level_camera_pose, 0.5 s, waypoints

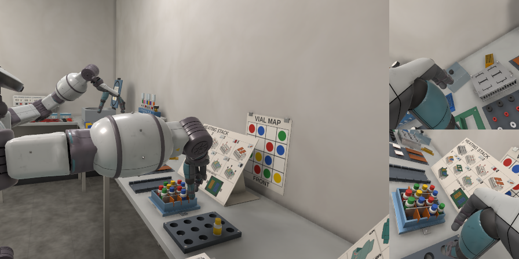R 17 335 808, 0 99 12, 30 -12 95, 14, tips 21 34 153, 23 82 155, 9 55 92. L -505 170 1591, 0 100 0, -84 0 -55, 119, tips 22 14 152, 30 -130 154, 6 -130 154. Base. Camera 458, 1 16 99, 100 -5 0
R504584452500599512530488595014t500500500i500500500m500500500 L374543648500600500416500445119t500500500i500500500m500500500 B500500500

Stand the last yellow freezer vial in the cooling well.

R524591433501599513530488595014
